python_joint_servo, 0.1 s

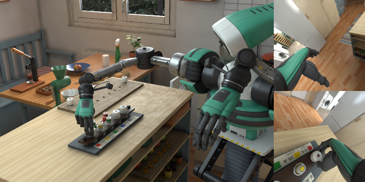R joints 107 87 -107 89 -58 61 122, 466 -439 69, 0 0 -100, 63 77 0, 26, tips 6 26 123, 25 67 125, 6 65 124, -10 43 56, -22 41 51. L joints 108 58 -67 121 80 -98 60, 445 169 297, 0 0 -100, -100 0 0, 96, tips 15 12 123, 21 -106 124, 4 -106 125, -13 -107 122, -28 -104 102. Torso joints 261. Base. Camera 1086 638 747, -59 -72 -38, -77 64 -2
right.servo_j([1.876, 1.523, -1.875, 1.561, -1.016, 1.071, 2.124])
right.gripper.move(0.026)
right.move_thumb(0.006, 0.026, 0.123)
right.move_index(0.025, 0.067, 0.125)
right.move_middle(0.006, 0.065, 0.124)
right.move_ring(-0.010, 0.043, 0.056)
right.move_little(-0.022, 0.041, 0.051)
left.servo_j([1.890, 1.009, -1.172, 2.118, 1.390, -1.708, 1.051])
left.gripper.move(0.096)
left.move_thumb(0.015, 0.012, 0.123)
left.move_index(0.021, -0.106, 0.124)
left.move_middle(0.004, -0.106, 0.125)
left.move_ring(-0.013, -0.107, 0.122)
left.move_little(-0.028, -0.104, 0.102)
torso.move(0.261)
base.move(0.000, 0.000, 0.000)

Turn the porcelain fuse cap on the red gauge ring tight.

right.servo_j([1.876, 1.533, -1.875, 1.578, -1.029, 1.069, 2.132])
right.gripper.move(0.012)
right.move_thumb(0.010, 0.029, 0.122)
right.move_index(0.024, 0.065, 0.125)
right.move_middle(0.006, 0.064, 0.124)
right.move_little(-0.021, 0.041, 0.052)
left.servo_j([1.890, 1.013, -1.171, 2.122, 1.392, -1.708, 1.052])
